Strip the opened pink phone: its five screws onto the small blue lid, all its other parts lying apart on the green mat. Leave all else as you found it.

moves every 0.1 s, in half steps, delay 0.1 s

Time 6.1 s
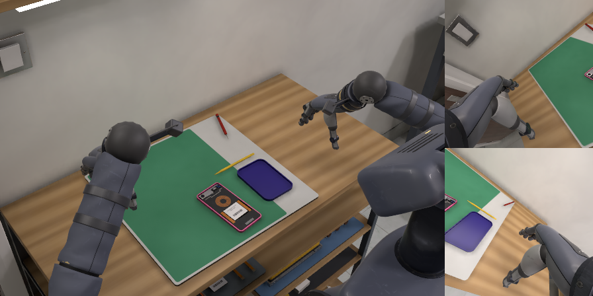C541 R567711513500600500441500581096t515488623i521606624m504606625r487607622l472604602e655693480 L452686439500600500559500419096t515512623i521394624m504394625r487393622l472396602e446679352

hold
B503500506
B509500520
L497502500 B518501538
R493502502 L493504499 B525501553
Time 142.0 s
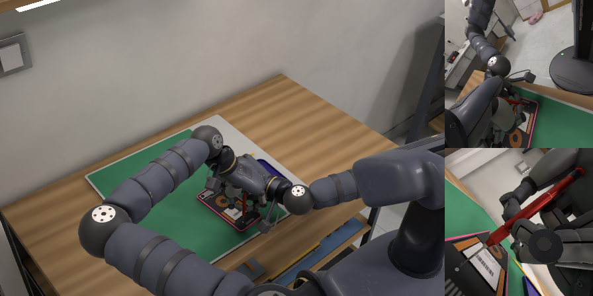C541 R507736496450564558435428523000t535565602i520542563m505540564r490538559l478537555e625707478 L519731464494600501400494502000t517466607i519446608m506455562r490457556l478458551e453678403

hold
Lt500497498i501505497
Le502494501
Lm500500501
L500500500
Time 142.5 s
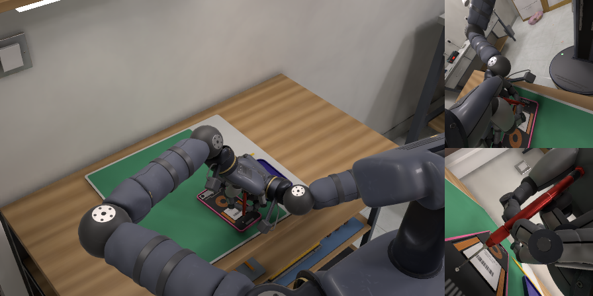C541 R507736496450564558435428523000t535565602i520542563m505540564r490538559l478537555e625707478 L519731464494600501400494502000t517466607i519446608m506455562r490457556l478458551e453678403

hold
L500500500500498500500
hold
L500500500
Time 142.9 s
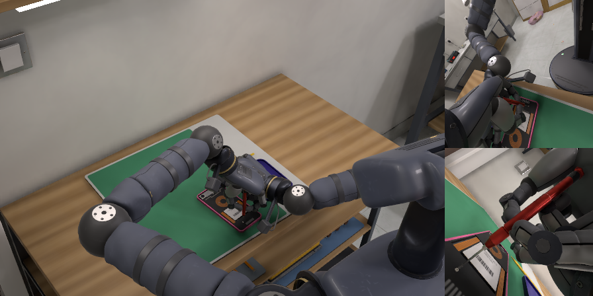C541 R507736496450564558435428523000t535565602i520542563m505540564r490538559l478537555e625707478 L519731464494600501400494501000t517466607i519446608m506455563r490457556l478458551e453677403

hold
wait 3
L500500500500498500500
hold
hold
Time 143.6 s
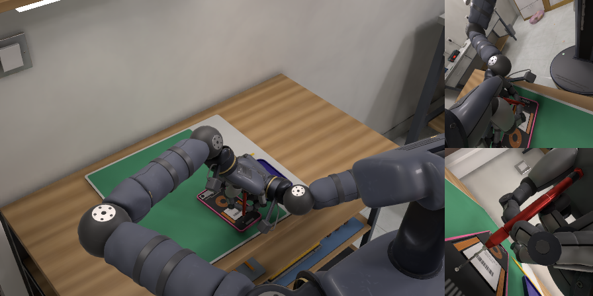C541 R507736496450564558435428523000t535565602i520542563m505540564r490538559l478537555e625707478 L519732464494600501400494500000t517466607i519446608m506455563r490457556l478458551e453677403

hold
hold
L500500500500498500500
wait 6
L501500498502498501500
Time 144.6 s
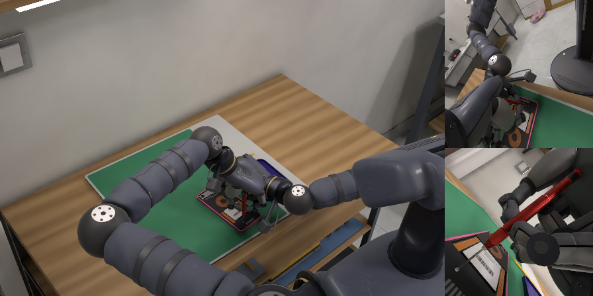C541 R507736496450564558435428523000t535565602i520542563m505540564r490538559l478537555e625707478 L519732464494600501400494499000t517466607i519446608m506455563r490457556l478458551e453677402

hold
hold
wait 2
L500500500500498500500
L500502500500496500500
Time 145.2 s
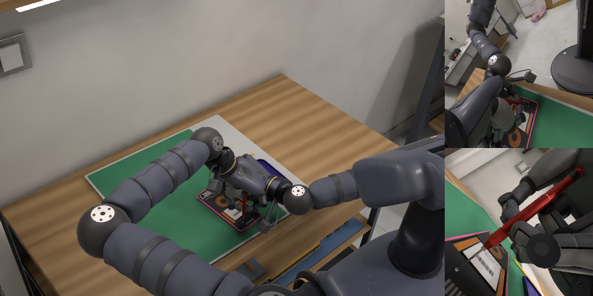C541 R507736496450564558435428523000t535565602i520542563m505540564r490538559l478537555e625707478 L519732464494600501400494498000t517466607i519446608m506455563r490457556l478458551e453677402

L500502500500494500500
L500504500500490500500
L499504502500488500500
L499504502498486499500i501506497
